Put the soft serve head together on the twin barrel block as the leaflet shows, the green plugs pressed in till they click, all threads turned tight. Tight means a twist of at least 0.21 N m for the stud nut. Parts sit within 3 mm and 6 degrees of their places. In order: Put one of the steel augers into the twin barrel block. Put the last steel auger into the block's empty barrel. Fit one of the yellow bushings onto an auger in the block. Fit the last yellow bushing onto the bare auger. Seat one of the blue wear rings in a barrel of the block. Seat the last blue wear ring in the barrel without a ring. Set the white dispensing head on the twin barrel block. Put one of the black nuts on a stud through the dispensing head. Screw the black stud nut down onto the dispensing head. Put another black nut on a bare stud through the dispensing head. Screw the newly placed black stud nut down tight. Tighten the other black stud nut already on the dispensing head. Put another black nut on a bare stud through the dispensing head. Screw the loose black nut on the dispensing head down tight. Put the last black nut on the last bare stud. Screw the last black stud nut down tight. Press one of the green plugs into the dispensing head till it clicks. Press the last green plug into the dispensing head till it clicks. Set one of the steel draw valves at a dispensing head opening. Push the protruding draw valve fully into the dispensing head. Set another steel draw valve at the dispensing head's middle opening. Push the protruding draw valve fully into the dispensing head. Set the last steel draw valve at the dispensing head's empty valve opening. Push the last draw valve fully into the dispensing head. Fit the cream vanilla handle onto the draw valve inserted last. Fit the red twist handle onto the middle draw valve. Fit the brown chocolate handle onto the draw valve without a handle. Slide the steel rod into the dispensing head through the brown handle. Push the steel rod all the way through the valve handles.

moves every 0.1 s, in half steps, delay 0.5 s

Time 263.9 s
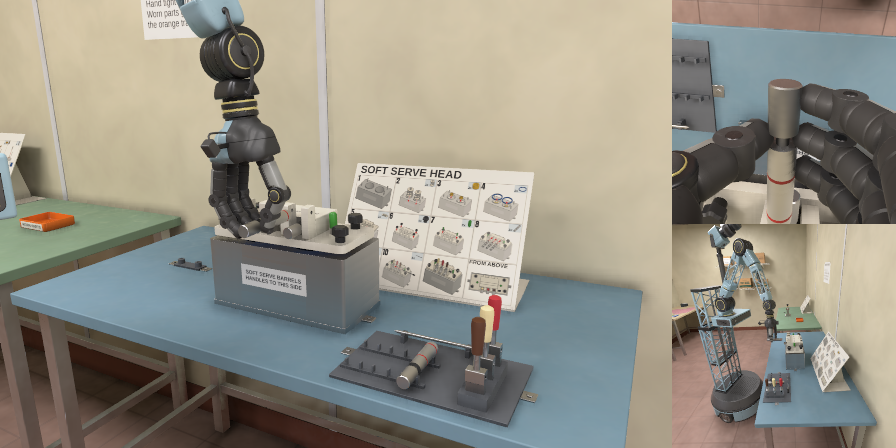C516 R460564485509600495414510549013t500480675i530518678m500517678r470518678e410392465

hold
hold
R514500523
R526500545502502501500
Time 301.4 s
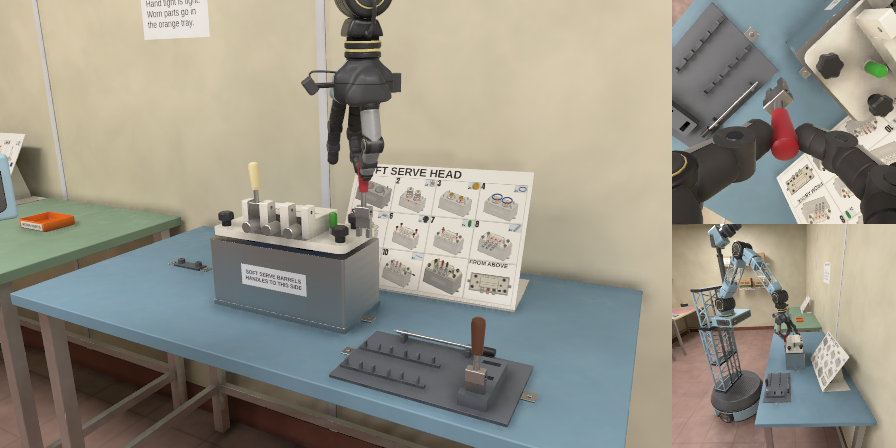C516 R507539492499600508476492597013t500481675i530594676m500517677r470596676e422395457

R414498566
R423510558
R441518545502498501500e478498519
R463516529
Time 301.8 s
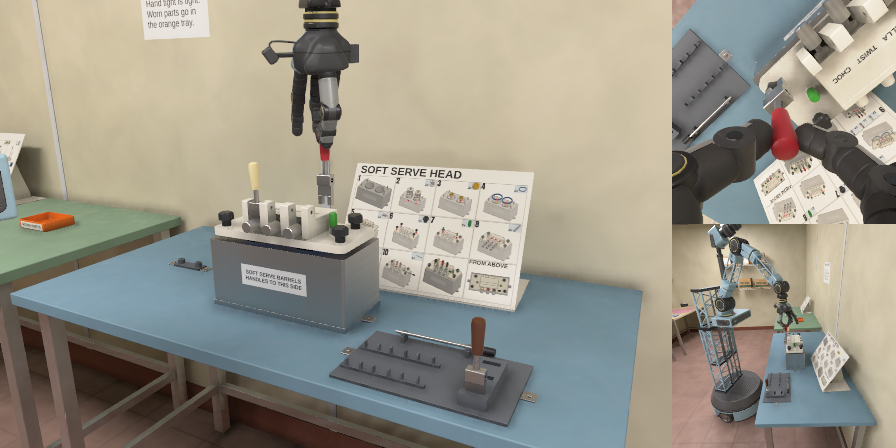C516 R489527505499600507475492597013t500481675i530594676m500517677r470596676e408388457

R484510511
hold
hold
hold
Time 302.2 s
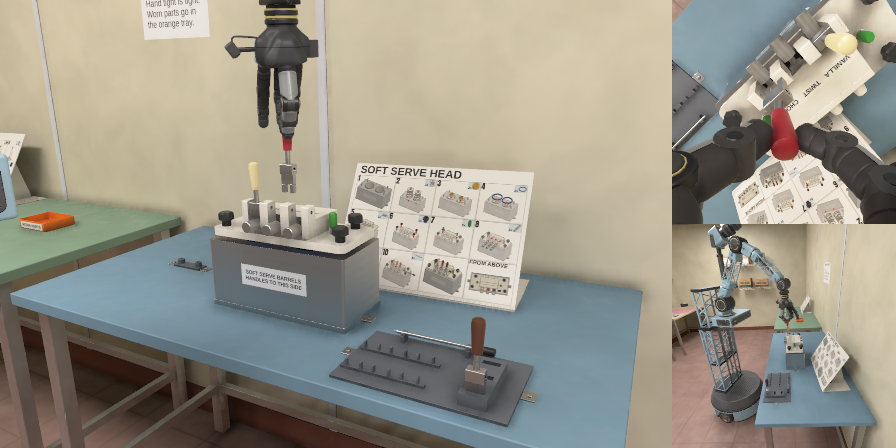C516 R472527518499600507475493597013t500481675i530594676m500517677r470596676e401386460

R500514500
R500528500500502500500
R500536500
R500536500
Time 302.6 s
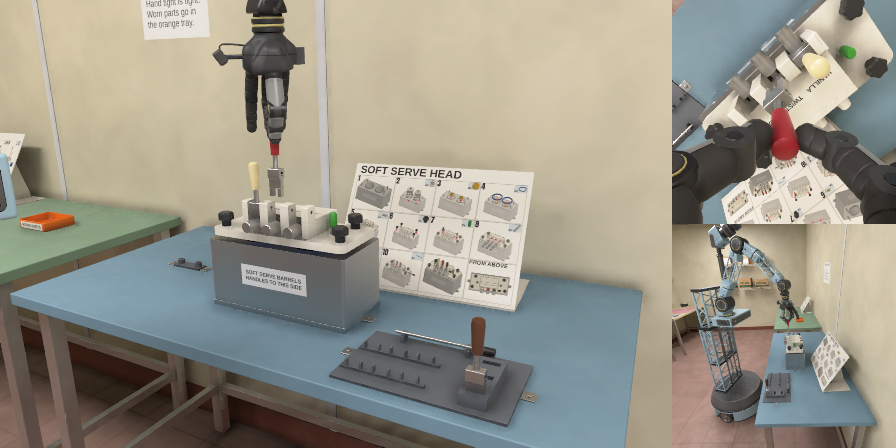C516 R469529520498600508474492596013t500481675i530594676m500517677r470596676e400386461

R500538500
R500542500
R500538500
R499532497
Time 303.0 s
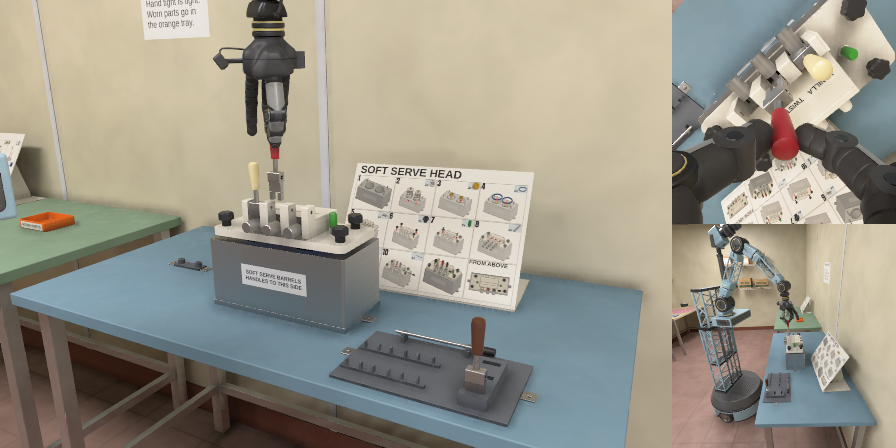C516 R469533520498600508475492597013t500481675i530594676m500517677r470596676e402388463

R501528498
R500526500
R500516500
R498506499
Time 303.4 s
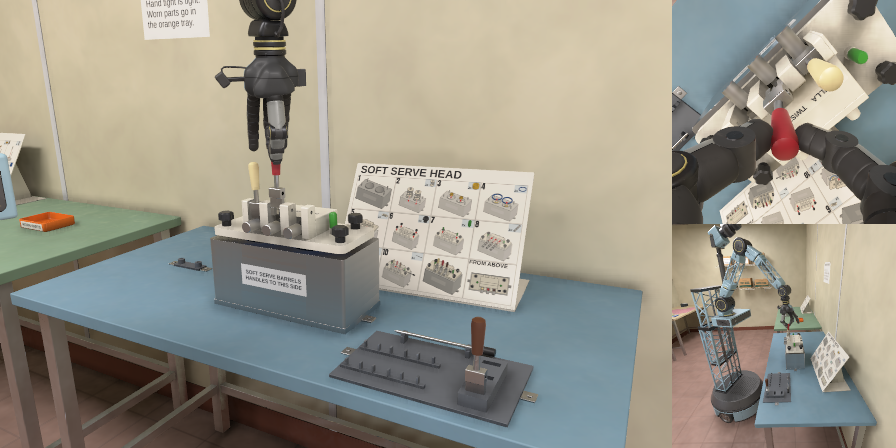C516 R469541521498600508475492597013t500481675i530594676m500517677r470596676e406391466

hold
hold
Rt500520492m500470486
R500500500500502500500t500507497m500489496
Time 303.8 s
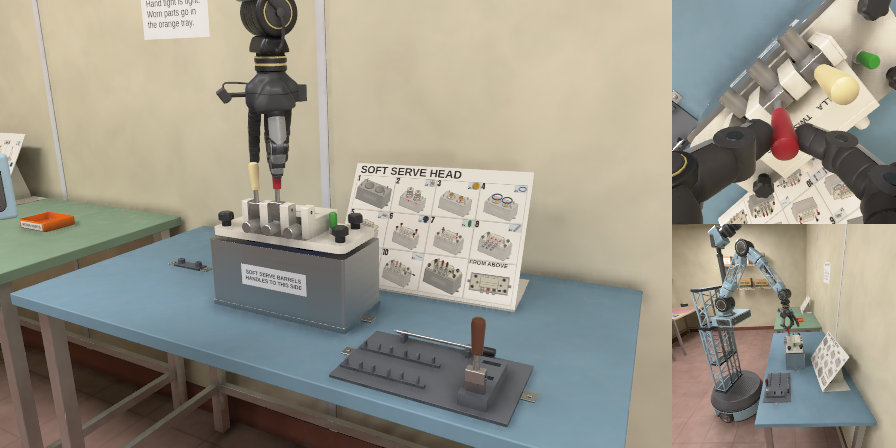C516 R469547520498600508475492597013t500481675i530594676m500517677r470596676e409393468

Rt500499500m500499500
Rm500501500
R500500500
Rt500499500
R500496500t500497500i500504498m500502500r500504498
